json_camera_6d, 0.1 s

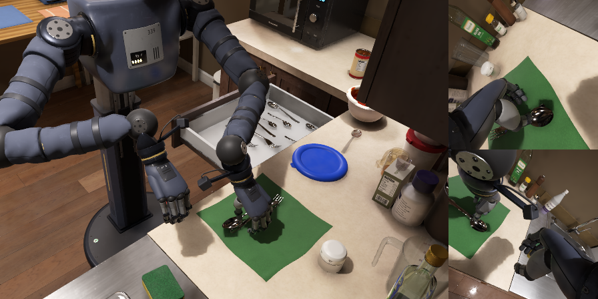R -118 143 949, -7 77 63, 66 51 -56, 28, tips 15 25 124, 21 68 125, 4 68 125, -12 69 122, -27 71 109. L 57 194 1040, -10 62 78, -68 -61 40, 29, tips 15 -25 125, 21 -69 125, 4 -69 125, -12 -69 122, -28 -71 110. Base. Camera 1741, 7 -77 -63
{"right": {"position": [-0.118, 0.143, 0.949], "rotation": [0.752, -0.375, 0.541, 0.655, 0.512, -0.555], "gripper": 0.028, "thumb": [0.015, 0.025, 0.124], "index": [0.021, 0.068, 0.125], "middle": [0.004, 0.068, 0.125], "ring": [-0.012, 0.069, 0.122], "little": [-0.027, 0.071, 0.109]}, "left": {"position": [0.057, 0.194, 1.040], "rotation": [-0.725, 0.488, -0.486, -0.681, -0.612, 0.401], "gripper": 0.029, "thumb": [0.015, -0.025, 0.125], "index": [0.021, -0.069, 0.125], "middle": [0.004, -0.069, 0.125], "ring": [-0.012, -0.069, 0.122], "little": [-0.028, -0.071, 0.110]}, "base": [0.000, 0.000, 0.000]}

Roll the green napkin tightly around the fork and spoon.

{"right": {"position": [-0.112, 0.143, 0.957], "rotation": [0.752, -0.375, 0.541, 0.655, 0.512, -0.556], "gripper": 0.028, "thumb": [0.015, 0.025, 0.125], "index": [0.021, 0.068, 0.125], "middle": [0.004, 0.068, 0.125], "ring": [-0.012, 0.069, 0.122], "little": [-0.027, 0.071, 0.109]}, "left": {"position": [0.060, 0.181, 1.033], "rotation": [-0.724, 0.488, -0.487, -0.682, -0.609, 0.404], "gripper": 0.029, "thumb": [0.015, -0.025, 0.124], "index": [0.021, -0.069, 0.125], "middle": [0.004, -0.068, 0.125], "ring": [-0.012, -0.069, 0.122], "little": [-0.028, -0.072, 0.110]}, "base": [0.000, 0.000, 0.000]}
